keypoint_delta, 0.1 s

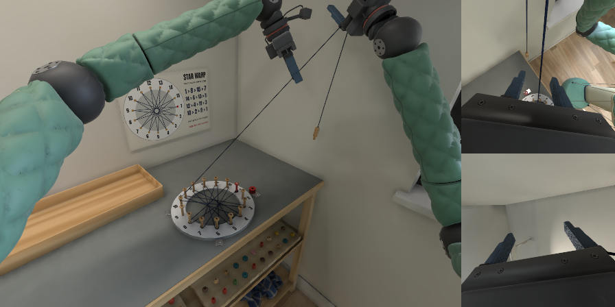R 300 -110 713, -35 -57 74, -25 82 52, 100. L 189 105 668, 49 87 -6, -12 0 -99, 50. Base. Head -6 28. Camera 549, 0 47 88, 100 0 0

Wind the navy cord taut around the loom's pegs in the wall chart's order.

R502496500497503502500496497 L502497500507499539497499459 B500500500 E500500
